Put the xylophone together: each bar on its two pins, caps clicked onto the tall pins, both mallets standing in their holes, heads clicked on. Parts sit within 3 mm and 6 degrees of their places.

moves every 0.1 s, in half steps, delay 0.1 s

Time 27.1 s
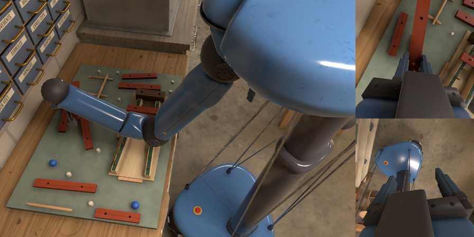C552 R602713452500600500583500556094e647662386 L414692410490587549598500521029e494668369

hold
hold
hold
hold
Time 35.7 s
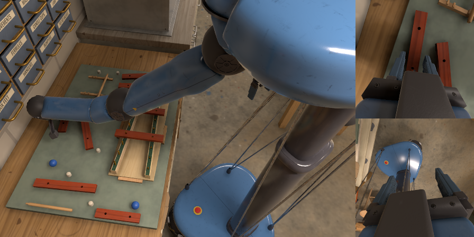C552 R602712452500600500583500556094e647660386 L393724419497587550600500506044e469648375

L500508500501500498460
L500502500500500500460
L503500499499500502465
hold
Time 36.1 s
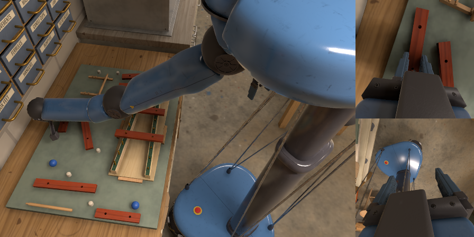C552 R602712452500600500583500556094e647660386 L393726419497586550600500506029e467646375

hold
L499496502
L500484500
L504470500500498500500
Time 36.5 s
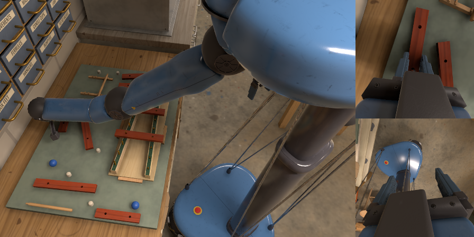C552 R602712452500600500583500556094e647660386 L393725420497587550600500506029e468647375

L520462497501490498500
L536458495501484498500
L545458494500480500500
L559464493500474500500
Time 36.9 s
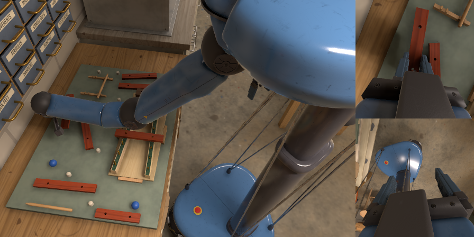C552 R602712452500600500583500556094e647660386 L398717418493587549599500514029e478656373

L575472490500466500500
L589478487502460501500
L598482484503456499500
L603486484501454498500
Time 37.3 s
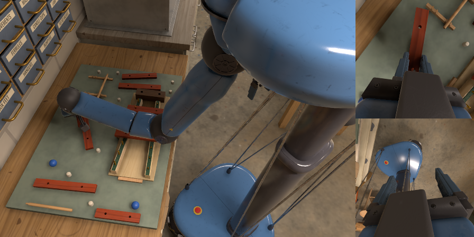C552 R602712452500600500583500556094e647660386 L415711416479587546591500540029e501669370

L603488484500454500500
L603488484502454501500
L603488482501454498500
L603490482501454498500
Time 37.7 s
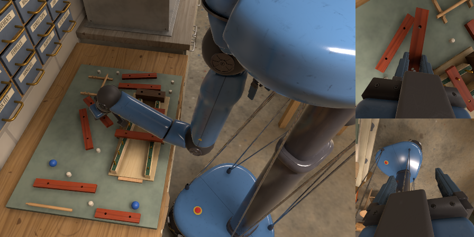C552 R602712452500600500583500556094e647660386 L441708412463586534568500573029e534675361

L603490482500452500500
L603488482500452500500
L603488482501454498500
L602494481501456498500
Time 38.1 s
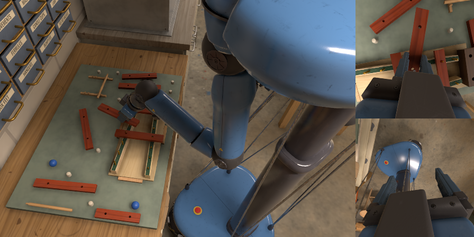C552 R602712452500600500583500556094e647660386 L461705408454586521542500591029e549674351

L599500483501456498500
L579510485502464501500
L547520490500478500500
L523522496501490498500
